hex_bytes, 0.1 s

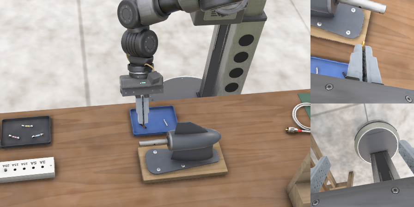R -118 758 1236, 0 100 0, -17 0 99, 110. L 41 948 756, 10 84 -54, -98 0 -19, 3. Camera 1070, 6 76 65, 100 -8 0

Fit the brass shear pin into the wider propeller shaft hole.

8008008008008008000008497DF814800800800FFF
